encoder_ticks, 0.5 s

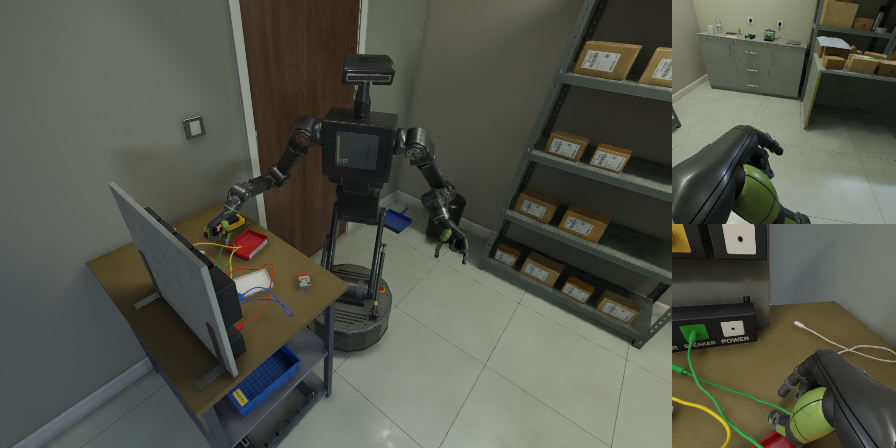R joints -19 29 26 115 19 -61 67, 401 -474 58, 47 24 -85, 46 -89 0, 9, tips 15 30 124, 15 64 125, 6 44 74, -10 40 66, -22 39 59. L joints -26 31 13 143 -8 -84 108, 351 397 140, 66 -7 -75, -11 -99 0, 54, tips 15 0 125, 15 -94 126, 7 -44 74, -10 -40 66, -21 -39 59. Torso joints 458. Base. Camera 1267 158 909, -79 -15 -60, -21 98 3
1834,2381,2343,3358,2266,1353,2813,9,15,30,124,15,64,125,6,44,74,-10,40,66,-22,39,59,1752,2397,2198,3679,1960,1087,3282,54,15,0,125,15,-94,126,7,-44,74,-10,-40,66,-21,-39,59,458,0,0,2048

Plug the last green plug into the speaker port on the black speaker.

1894,2369,2293,3265,2233,1403,2804,9,15,29,125,15,64,126,6,44,75,-10,40,66,-21,39,59,1752,2397,2198,3680,1960,1087,3282,54,15,1,125,15,-94,126,7,-43,73,-10,-40,66,-21,-39,59,458,0,0,2048
